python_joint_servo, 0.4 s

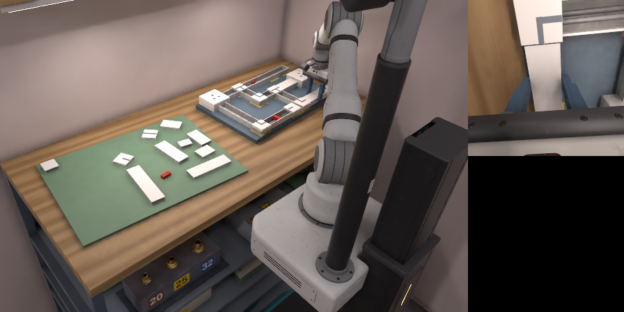R joints 47 49 77 0 54 39, 502 -474 928, 0 0 -100, 100 6 0, 44. Torso joints 532. Base. Camera -367 762 1744, 58 -54 -61, -66 -75 4
arm.servo_j([0.821, 0.850, 1.348, 0.002, 0.943, 0.686])
arm.gripper.move(0.044)
torso.move(0.532)
base.move(0.000, 0.000, 0.000)

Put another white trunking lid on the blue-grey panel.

arm.servo_j([0.822, 0.849, 1.341, 0.007, 0.958, 0.681])
arm.gripper.move(0.054)
